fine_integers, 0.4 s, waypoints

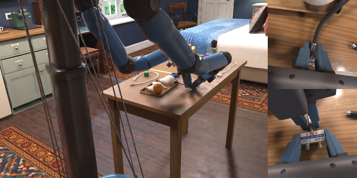R 598 35 32, -21 61 -77, 94 33 0, 54. L 583 75 25, 14 -17 -98, 94 33 8, 18. Base. Camera -383 -887 559, 49 78 -38, 84 -55 -5
59769,3523,3165,-14596,-20537,-5275,5395,58301,7496,2541,17006,23802,-814,1769,0,0,0

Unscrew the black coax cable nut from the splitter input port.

59763,3506,3216,-14529,-20607,-5252,4415,58121,7293,2407,16259,21956,2844,1769,8,-9,-1
